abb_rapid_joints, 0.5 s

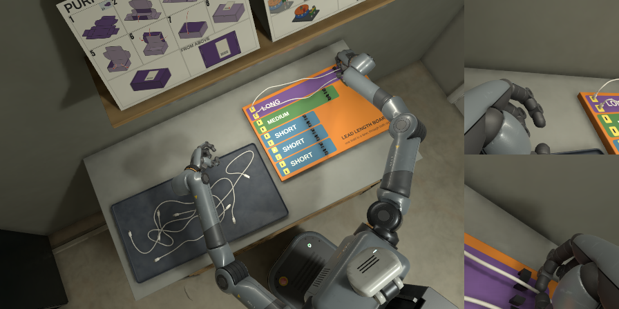R joints 73 91 -111 63 100 -27 30, 530 -751 35, -4 -4 -100, 79 -61 -1, 0, tips 17 35 108, 24 50 109, 6 45 67, -13 42 60. L joints 63 15 -30 58 77 -65 30, 693 -87 117, -40 -65 -64, -90 39 17, 9, tips 17 -29 108, 26 -65 109, 6 -44 75, -13 -40 67. Torso joints 588. Base. Camera 325 154 1508, 22 -19 -96, -78 -62 -5
T_ROB_R: MoveAbsJ [73.1,90.7,-111.2,63.2,100.0,-26.9,29.9], vmax, fine, tool0;
T_ROB_R: g_MoveTo 0.0;
T_ROB_R: Set_thumb [17.3,35.4,107.7];
T_ROB_R: Set_index [24.2,50.4,109.2];
T_ROB_R: Set_middle [5.6,44.7,66.7];
T_ROB_R: Set_ring [-13.4,42.1,59.5];
T_ROB_L: MoveAbsJ [62.8,15.1,-30.5,58.3,77.0,-64.8,29.8], vmax, fine, tool0;
T_ROB_L: g_MoveTo 9.1;
T_ROB_L: Set_thumb [17.3,-28.6,107.6];
T_ROB_L: Set_index [25.6,-64.7,108.9];
T_ROB_L: Set_middle [5.6,-43.7,74.9];
T_ROB_L: Set_ring [-13.1,-40.2,66.7];
Set_torso [587.7];
Set_base [0.0,0.0,0.0];

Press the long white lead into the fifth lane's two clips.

T_ROB_R: MoveAbsJ [73.6,89.3,-114.7,63.8,95.2,-25.5,35.0], vmax, fine, tool0;
T_ROB_R: Set_thumb [17.4,39.3,105.9];
T_ROB_R: Set_index [24.2,46.1,107.0];
T_ROB_R: Set_middle [5.6,44.6,66.8];
T_ROB_R: Set_ring [-13.4,42.0,59.7];
T_ROB_L: MoveAbsJ [62.8,15.1,-30.5,58.1,77.0,-64.8,29.6], vmax, fine, tool0;
T_ROB_L: g_MoveTo 9.5;
T_ROB_L: Set_thumb [17.4,-28.7,107.6];
T_ROB_L: Set_index [25.9,-65.6,109.0];
T_ROB_L: Set_middle [5.6,-43.9,74.9];
T_ROB_L: Set_ring [-13.2,-40.2,66.2];
